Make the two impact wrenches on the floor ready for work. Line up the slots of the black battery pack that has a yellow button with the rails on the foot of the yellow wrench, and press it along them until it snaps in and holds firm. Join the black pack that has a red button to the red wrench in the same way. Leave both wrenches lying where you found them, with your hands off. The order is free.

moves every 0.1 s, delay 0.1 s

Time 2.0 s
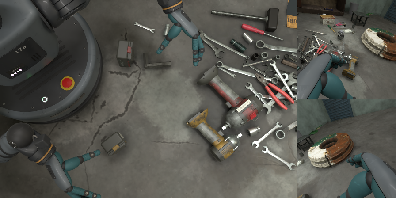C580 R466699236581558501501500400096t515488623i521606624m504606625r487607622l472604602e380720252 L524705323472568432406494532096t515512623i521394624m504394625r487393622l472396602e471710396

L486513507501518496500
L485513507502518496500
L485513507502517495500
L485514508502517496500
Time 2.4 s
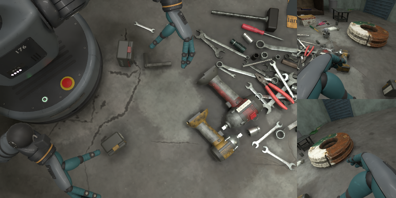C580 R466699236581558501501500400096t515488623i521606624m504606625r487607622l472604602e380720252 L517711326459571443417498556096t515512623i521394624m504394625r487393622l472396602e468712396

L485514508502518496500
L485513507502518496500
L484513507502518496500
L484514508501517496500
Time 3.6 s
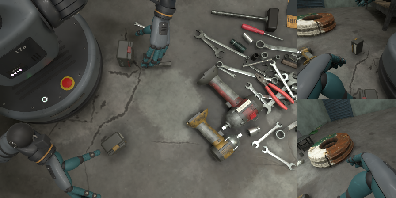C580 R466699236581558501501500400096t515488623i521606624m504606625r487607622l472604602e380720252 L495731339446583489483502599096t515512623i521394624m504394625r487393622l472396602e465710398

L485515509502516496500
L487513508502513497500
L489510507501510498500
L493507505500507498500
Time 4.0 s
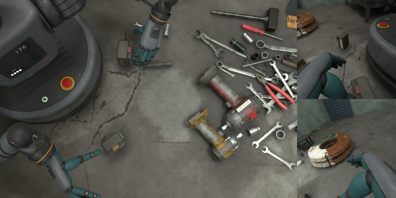C580 R466699236581558501501500400096t515488623i521606624m504606625r487607622l472604602e380720252 L489738344449586503506500600096t515512623i521394624m504394625r487393622l472396602e465707401

L496504503500504499500
hold
hold
L499501501m500501500r500501500
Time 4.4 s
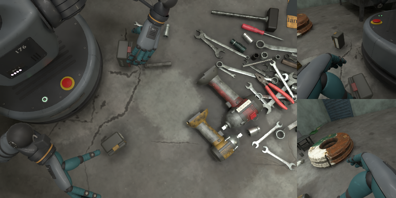C580 R466699236581558501501500400096t515488623i521606624m504606625r487607622l472604602e380720252 L488740345450586505511500599096t515512623i521394624m504394625r487393622l472396602e464707401

L497506502t500496501i500505501m500505500r500505500l500503502
L494513503r500505500
L490518504t500496501i500505501m500505500r500505500l500503502
L488521504t500495501m500501500l500503501
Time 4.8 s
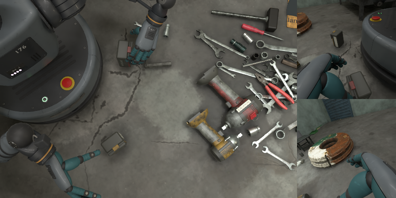C580 R466699236581558501501500400096t515488623i521606624m504606625r487607622l472604602e380720252 L486744346450586505511500599095t515508624i521399625m504398625r488398622l472398604e462708401

L488521502t500489502i500505501m500502500l500502501
L488521502500501499500t500497501i500501500m500501500
L490518502t500502499
L492514501i500498499
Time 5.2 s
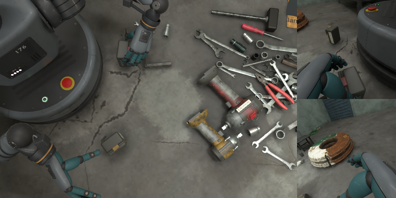C580 R466699236581558501501500400096t515488623i521606624m504606625r487607622l472604602e380720252 L481753347450587506512500599086t515502626i521402626m504400625r488400622l472400605e456710401

L494510500
L495507500i500499500
hold
hold
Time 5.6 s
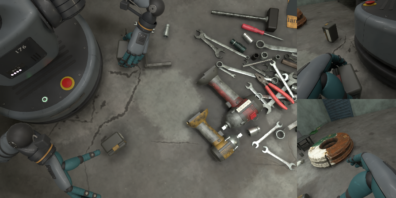C580 R466699236581558501501500400096t515488623i521606624m504606625r487607622l472604602e380720252 L478758348450587506512500599090t515506624i521400625m504400625r488400622l472400605e453711401

Lt500496500i500503500m500503500r500503500
Lt500490500i500509500m500508500r500508500l500504502
Lt500487500i500511500m500512500r500512500l500507503
Lt500487500i500511500m500512500r500512500l500508503
Lt499500500i500505500m500512500r500512500l500509503
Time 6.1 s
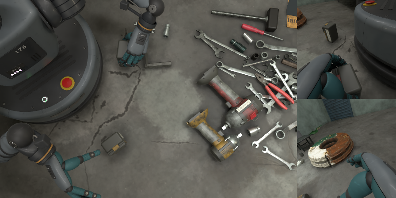C580 R466699236581558501501500400096t515488623i521606624m504606625r487607622l472604602e380720252 L478757348450587506512500599074t515498624i521409626m504408625r488408622l472404607e453711401

Lt500490501m500501500r500501500l500505501
Lt501472498i500510500m500503499r500502500
Lt502455493i500516499m500506499r500503500
Lt502454491i499519499m500510499
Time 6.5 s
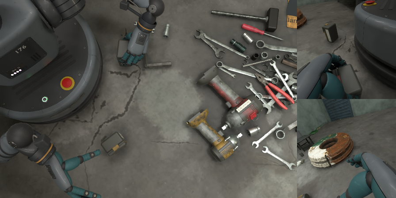C580 R466699236581558501501500400096t515488623i521606624m504606625r487607622l472604602e380720252 L478757348451587506512500599072t516498624i521411625m504411625r487412622l472412609e453711401

Li499522499m500512499r501505500l500501500
hold
Li500524498
Lm501513498
L500498499
L500488498
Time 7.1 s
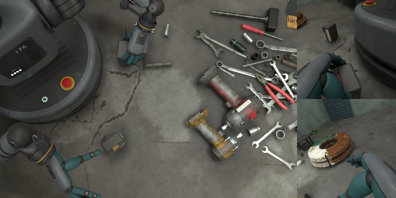C580 R466699236581558501501500400096t515488623i521606624m504606625r487607622l472604602e380720252 L478757348451587506512500599070t516495624i521410625m504410625r487411622l472413609e453711401

L501475495500499500500
L502465487500498500500
L504459478500496500500
L505463469500493500500
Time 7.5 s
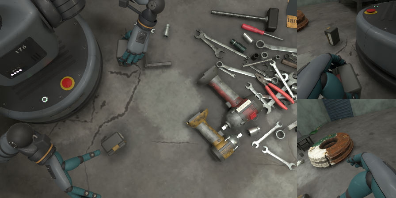C580 R466699236581558501501500400096t515488623i521606624m504606625r487607622l472604602e380720252 L479749345450587505510500599070t515495624i521410625m504410625r487410622l472413609e454710402

L506471463500489500500
L507480459499487500500
L508487456499486500500
L508494455500485500500
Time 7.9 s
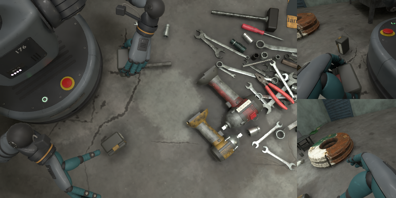C580 R466699236581558501501500400096t515488623i521606624m504606625r487607622l472604602e380720252 L481736329450587498496500600070t515494624i521410625m504410625r487410622l472413609e462711399

L507501455500484500500
L507508455499484500500
L507514457499485499500
L507522462499488499500
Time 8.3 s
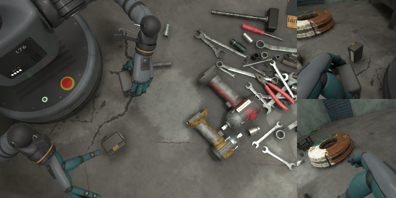C580 R466699236581558501501500400096t515488623i521606624m504606625r487607622l472604602e380720252 L484737309451586488474499596070t515494624i521410625m504410625r487410622l472413609e469716392

L506529467499491499500e495519477
L504530476499494499500
L503526486
L502520494
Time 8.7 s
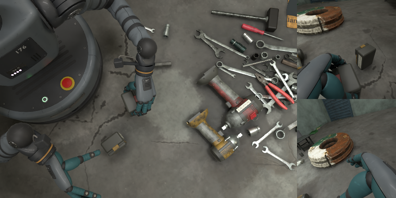C580 R466699236581558501501500400096t515488623i521606624m504606625r487607622l472604602e380720252 L486749295453586481461500592070t515494624i521410625m504409625r487410622l472413609e468722382

L501515497
L500509499
L500505500
hold
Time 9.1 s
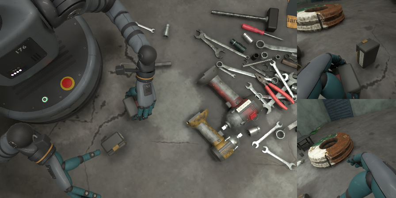C580 R466699236581558501501500400096t515488623i521606624m504606625r487607622l472604602e380720252 L487756293454587480460500592070t515494624i521410625m504410625r487410622l472413609e467724381

hold
hold
L500500500t501478498i499512500m500507499r501503500
Lt501500500i500501500m500501500r500501500
Lt500501500i500499500m500499500r500499500l500499500
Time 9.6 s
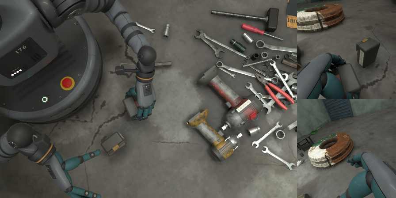C580 R466699236581558501501500400096t515488623i521606624m504606625r487607622l472604602e380720252 L486757293454587480460500592070t515495624i521410625m504409625r487410622l472413609e466724381

Lt500501500i500498500m500498500r500498500l500498500
Lt499501500i500498500m500498500r500497500l501499500
Lt500502500i500498500m500497500r500497500l500498500
Lt500509499i500493500m500492500r500492500l500491497
Lt500512499i500488499m500487500r500488500l499487495
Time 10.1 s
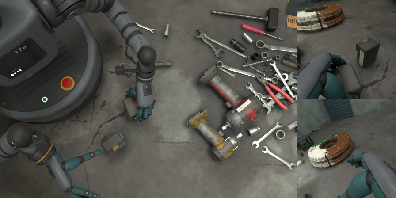C580 R466699236581558501501500400096t515488623i521606624m504606625r487607622l472604602e380720252 L486757293454587480460500592078t515499624i521406625m504406625r487406622l473410609e466724381

Lr500492500
Lt500504500i500497500m500496500r500496500
Li500502501m500502500l500498499
Li500502501
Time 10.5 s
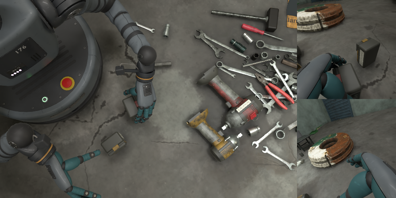C580 R466699236581558501501500400096t515488623i521606624m504606625r487607622l472604602e380720252 L486757293454587480460500592096t515510623i521395625m504395625r487396622l472398604e466724381

R500500501498498500500 L501494500r500501500
R500500501496495502500 L502483500
R499501502493491504500 L505475499
R499502504490488504500 L510473497
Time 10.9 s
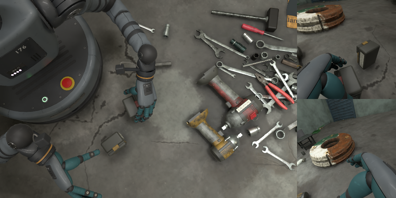C580 R466699236580560503507496400096t515488623i521606624m504606625r487607622l472604602e379720251 L487753293454587480460500592096t515510624i521397625m504397625r487397622l472398603e467724381

R499505506489487504500 L514476496
R499506508489487505500 L515480496
R498506509489487505500 L517484496501499501500t500492501i500504500m500505500r500505500l500504502
R498506509489486505500 L519487495501496501500t500487501i500510500m500511500r500511500l500509504
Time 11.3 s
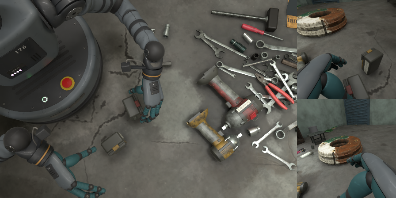C580 R465702239574567508527481405096t515488623i521606624m504606625r487607622l472604602e372718249 L493743291454587480460500592096t515509624i521397625m504397625r487397622l472398603e475722379

R499507509489486505500 L520490495501493500500t500493501i500511500m500512500r500511500
R499507509488487505500 L520492495501491500500t500496500i500504500m500505500r500504500l500506503
R498507509489487505500 L520494495502489501500t499500500m500499500r500502500
R498508510489486505500 L521495495502488501500t500489501i500504501m500501500
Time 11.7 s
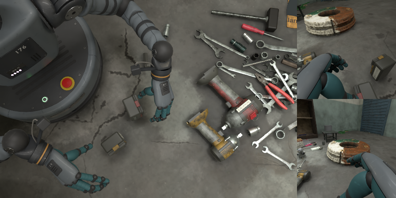C580 R465706243566574510547469418096t515488623i521606624m504606625r487607622l472604602e366715246 L502739288456587477450498587076t515499625i521407626m504408625r487408622l472407608e481720375

R499508510489487505500 L521496495502487501500t500500499i500501500
R499509511489487505500 L522498495503486501500t500496500i500502500m500502500
R498509511489486505500 L522499494503486501500t501482499i500509500m500506500
R498509511489486505500 L522499494502486501500t500499500i500499500m500501500
